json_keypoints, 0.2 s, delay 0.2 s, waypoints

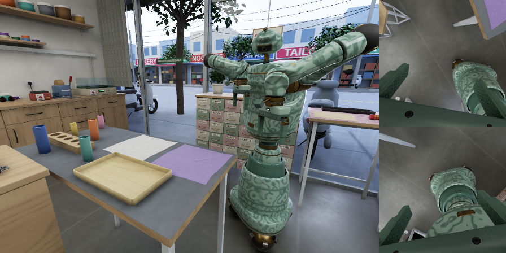R 280 51 167, 0 0 -100, 0 -100 0, 110. L 376 427 115, 0 0 -100, 0 -100 0, 110. Base. Camera 858 965 346, -27 -92 -28, -96 28 -1
{"right": {"points": [280.2, 50.5, 287.0, 280.1, 115.5, 167.0, 280.1, -14.5, 167.0]}, "left": {"points": [375.9, 427.5, 235.4, 376.2, 362.4, 115.5, 375.9, 492.4, 115.4]}, "base": [0.0, 0.0, 0.000]}

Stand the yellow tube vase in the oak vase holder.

{"right": {"points": [280.6, 51.0, 286.8, 280.4, 116.0, 166.7, 280.4, -14.0, 166.8]}, "left": {"points": [376.4, 428.1, 235.2, 376.6, 363.0, 115.2, 376.4, 493.0, 115.2]}, "base": [57.4, -48.8, 0.115]}
